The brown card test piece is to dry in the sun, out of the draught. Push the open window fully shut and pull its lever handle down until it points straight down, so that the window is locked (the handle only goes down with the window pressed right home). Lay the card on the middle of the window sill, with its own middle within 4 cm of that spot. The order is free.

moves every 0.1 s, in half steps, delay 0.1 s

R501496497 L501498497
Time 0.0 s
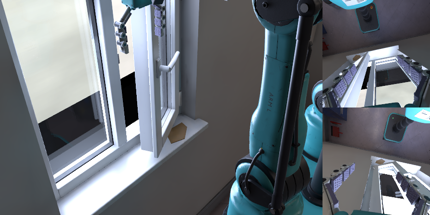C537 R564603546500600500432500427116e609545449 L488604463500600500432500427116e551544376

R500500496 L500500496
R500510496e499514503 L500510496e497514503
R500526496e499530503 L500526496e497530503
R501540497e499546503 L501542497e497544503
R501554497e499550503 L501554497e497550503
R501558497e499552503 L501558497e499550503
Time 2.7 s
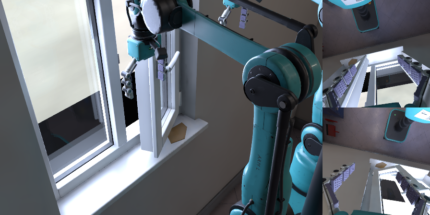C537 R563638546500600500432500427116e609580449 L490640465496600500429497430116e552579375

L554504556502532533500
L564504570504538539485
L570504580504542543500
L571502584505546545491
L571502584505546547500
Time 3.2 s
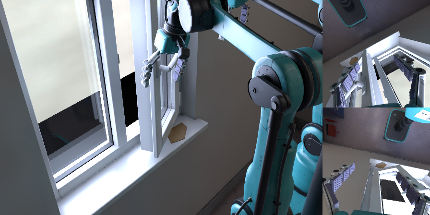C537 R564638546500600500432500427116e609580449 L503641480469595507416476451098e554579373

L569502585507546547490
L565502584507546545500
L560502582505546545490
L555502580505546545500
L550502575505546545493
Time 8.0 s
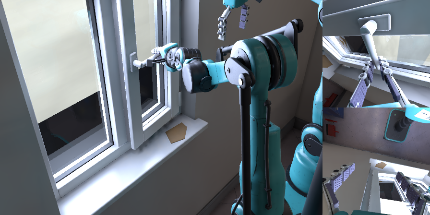C537 R563638546500600500432500427116e609580449 L495652537466538586467410527016e547582394

L486496508499506503500
L490496506
L491496505
L492496507
L492496507500500500500
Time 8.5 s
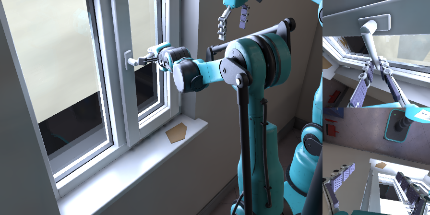C537 R564637546500600500432500427116e609580449 L492652538469538587469409529016e545582395

hold
hold
hold
hold
hold
L494502507494500507500
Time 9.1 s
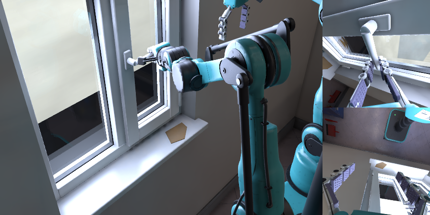C537 R564637545500600500432500427116e609580449 L492652538469538587469410529016e545582395

L494510507488500513500
L493520505478500521500
L491530505470500527500
L488542502463502532500
L487546501459502533500
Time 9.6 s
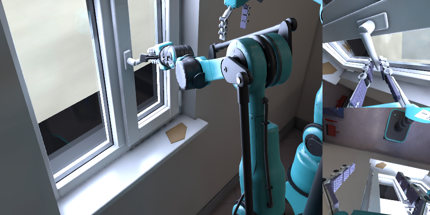C537 R564637545500600500432500427116e609580449 L492654539463543582480410539017e546583397

L484548498457502534500
L481546496457500534500
L479544495459500533500
L476544492459500533500
L474542489457500534500
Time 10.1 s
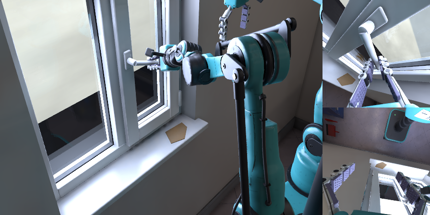C537 R564637545500600500432500427116e609580449 L491661537451552570501420561017e546584402

L472542487457500534500
L471538486457500534500
L467538483457500534500
L465536481457498534500
L463534478457498534500
